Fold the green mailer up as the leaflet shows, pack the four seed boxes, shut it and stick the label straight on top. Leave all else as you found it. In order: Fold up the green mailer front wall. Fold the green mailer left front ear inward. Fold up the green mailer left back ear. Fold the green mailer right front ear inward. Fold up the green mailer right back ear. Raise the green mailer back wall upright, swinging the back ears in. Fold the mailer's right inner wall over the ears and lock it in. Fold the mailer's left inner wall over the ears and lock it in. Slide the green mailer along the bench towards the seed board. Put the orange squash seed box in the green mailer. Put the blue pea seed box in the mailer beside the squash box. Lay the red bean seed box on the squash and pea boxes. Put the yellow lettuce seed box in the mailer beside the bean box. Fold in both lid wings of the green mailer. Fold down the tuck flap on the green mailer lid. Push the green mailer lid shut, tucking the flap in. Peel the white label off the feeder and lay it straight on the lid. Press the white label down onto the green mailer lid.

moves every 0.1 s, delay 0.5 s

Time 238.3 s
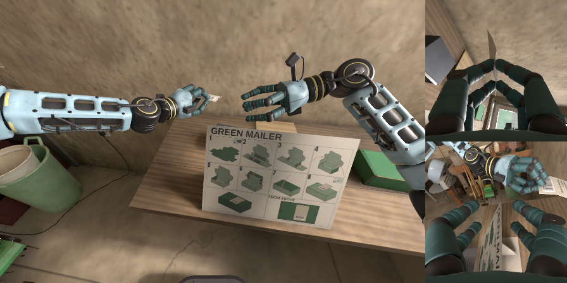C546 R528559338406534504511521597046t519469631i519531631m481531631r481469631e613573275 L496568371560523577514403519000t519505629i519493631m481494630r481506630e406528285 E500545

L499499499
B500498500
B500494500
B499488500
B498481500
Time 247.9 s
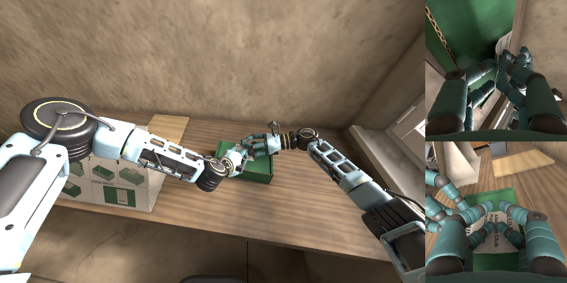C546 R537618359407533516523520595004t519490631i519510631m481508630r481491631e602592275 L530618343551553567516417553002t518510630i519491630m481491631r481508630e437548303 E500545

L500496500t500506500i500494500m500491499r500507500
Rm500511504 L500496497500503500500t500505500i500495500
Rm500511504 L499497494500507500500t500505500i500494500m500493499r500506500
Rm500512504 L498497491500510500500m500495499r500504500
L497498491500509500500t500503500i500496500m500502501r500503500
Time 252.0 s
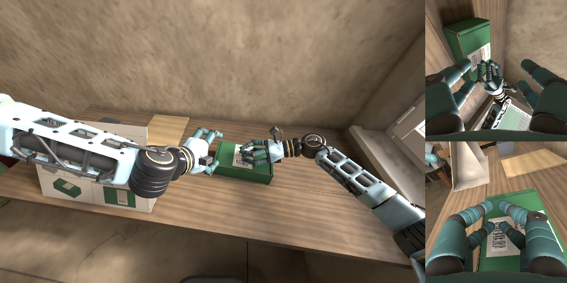C546 R534614344407534516524521595004t519490631i519510631m481511631r481491631e612591264 L502586328544553572512417554069t518543631i519458631m481458631r481542631e409525285 E500545

hold
hold
hold
R500495499
R500486498m500501501r500499500
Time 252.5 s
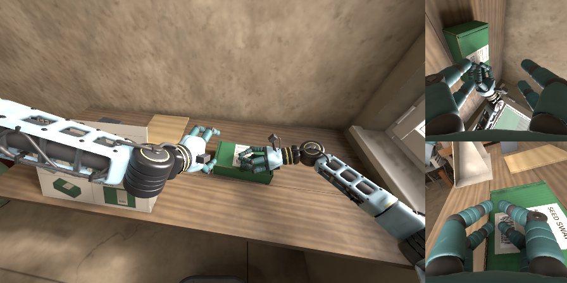C546 R533619340407534515523521595004t519490631i519510631m481510631r481491631e612593261 L501585327543553573511417555069t518543631i519457631m481458631r481542631e408524284 E500545

R501477499
R504473499t500497500i500503500m500503500r500497500
R508473500
R512475501t500495500i500505500m500505500r500495500
R515476502t500497500
R517476502t500495500i500505500m500505500r500495500
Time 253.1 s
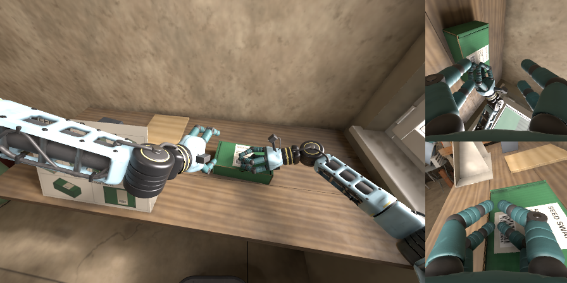C546 R533618341407534514522521595004t519490631i519510631m481510631r481490631e612592262 L501585327543553573511417555069t518543631i519457631m481458631r481542631e408524284 E500545

R518476502t500497500r500496500
R518476502t500495500i500505500m500505500r500495500
R518475502
R518476502t500495500i500506500m500505500r500495500
R518476502m500504500r500496500
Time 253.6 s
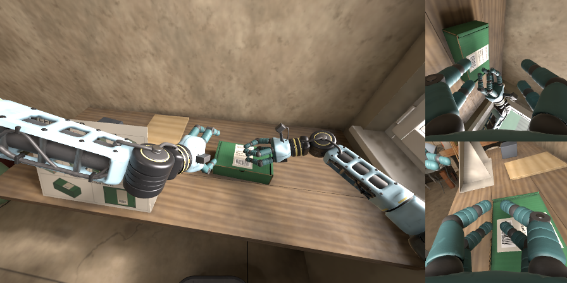C546 R537607341407534515523521595013t519485631i519514631m481514631r481486631e615588261 L501585327543553573511417555069t518543631i519457631m481458631r481542631e408524284 E500545

R518476502t500495500i500505500m500505500r500495500
R518476502m500504500r500496500
R516477502
R511484501
R505492500
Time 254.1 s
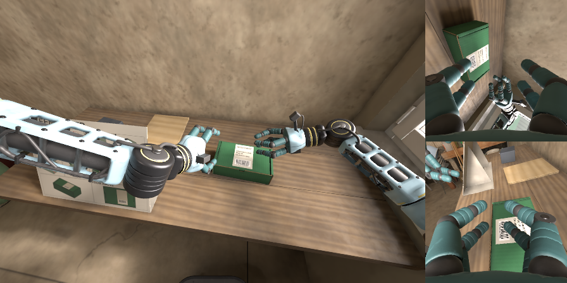C546 R545597342407534514522521595024t519479631i519520632m481520631r481480631e618583261 L501585327543553573511417555069t518543631i519457631m481458631r481542631e408524284 E500545

R501497499
hold
hold
hold
hold
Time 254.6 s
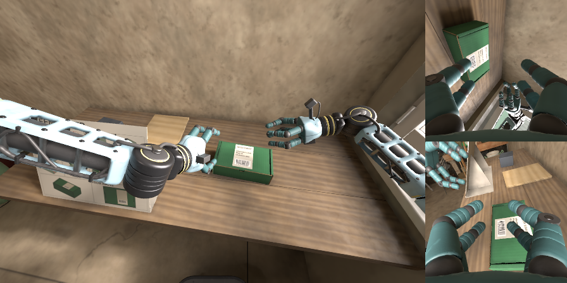C546 R552588344407534515522521595034t519474631i519525632m481525631r481475631e619580261 L501585327543553573511417555069t518543631i519457631m481458631r481542631e408524284 E500545

hold
hold
hold
hold
hold
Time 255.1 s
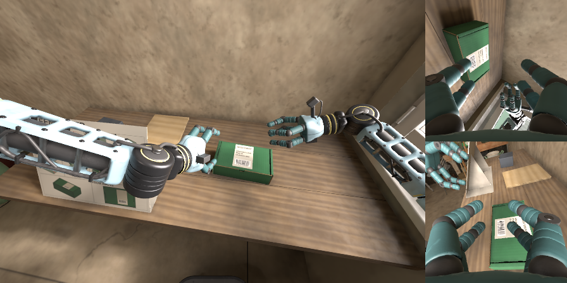C546 R553587344407534514522521595034t519474631i519525632m481525631r481475631e620580261 L501585327543553573511417555069t518543631i519457631m481458631r481542631e408524284 E500545

hold
hold
hold
hold
hold
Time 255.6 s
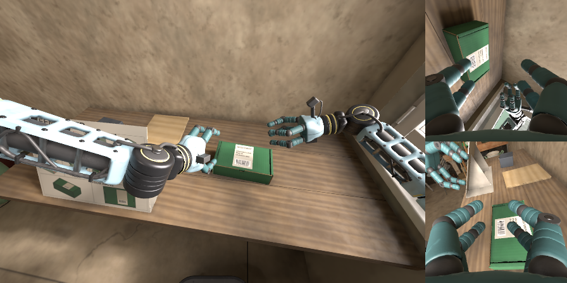C546 R553587344407534514522521595034t519474631i519525632m481525631r481475631e620580261 L501585327543553573511417555069t518543631i519457631m481458631r481542631e408524284 E500545

done
